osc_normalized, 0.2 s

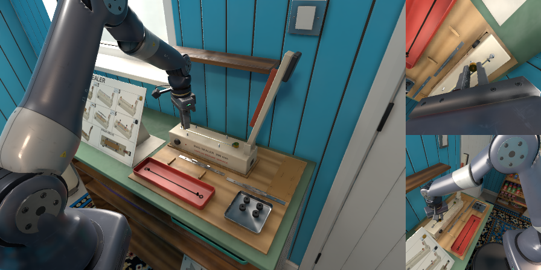R 551 -211 131, 0 0 -100, 88 47 0, 18. Base. Camera -168 -311 600, 81 4 -59, 1 -100 -6

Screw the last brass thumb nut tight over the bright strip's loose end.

[0.195, 0.095, -0.014, -0.004, 0.009, 0.325, 0.71, 0.000, 0.000, 0.000]
